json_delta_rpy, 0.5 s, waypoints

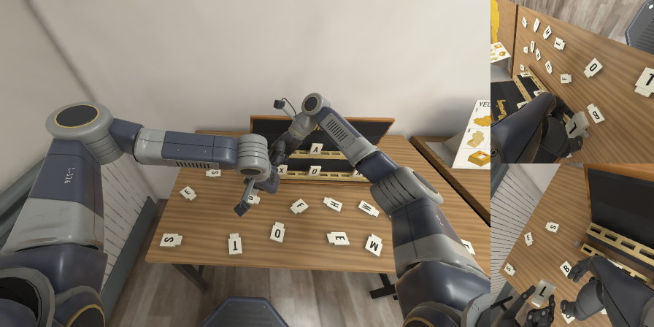R 521 -63 971, -76 38 -53, 64 27 -72, 42, tips 15 19 125, 24 75 126, 7 75 125, -10 40 66, -21 39 60. L 454 -11 957, 50 40 -77, 1 88 47, 23, tips 13 -20 124, 14 -72 125, 6 -45 63, -10 -43 57, -22 -41 51. Base. Camera 115 3 1417, 69 3 -72, 4 -100 0

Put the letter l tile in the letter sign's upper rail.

{"right": {"position": {"x": -18.2, "y": 26.8, "z": 1.0}, "rotation": {"roll": 1.8, "pitch": 4.4, "yaw": 0.7}, "grip": 0.44, "thumb": {"thumb_x": 0.2, "thumb_y": 0.5, "thumb_z": 0.3}, "index": {"index_x": -0.6, "index_y": 0.0, "index_z": -0.7}, "little": {"little_x": 0.1, "little_y": 0.2, "little_z": -0.5}}, "left": {"position": {"x": 2.1, "y": -9.7, "z": 2.3}, "rotation": {"roll": 0.0, "pitch": -3.9, "yaw": -11.5}, "grip": 0.09, "thumb": {"thumb_x": 1.0, "thumb_y": -8.0, "thumb_z": -1.0}, "index": {"index_x": 1.3, "index_y": 7.7, "index_z": -1.5}, "middle": {"middle_x": 0.0, "middle_y": 0.4, "middle_z": 0.4}, "ring": {"ring_x": -0.2, "ring_y": -0.4, "ring_z": 0.4}, "little": {"little_x": -0.2, "little_y": -0.6, "little_z": 0.5}}, "base": {"forward": 0.1, "left": 0.1, "turn_left": 0.0}}
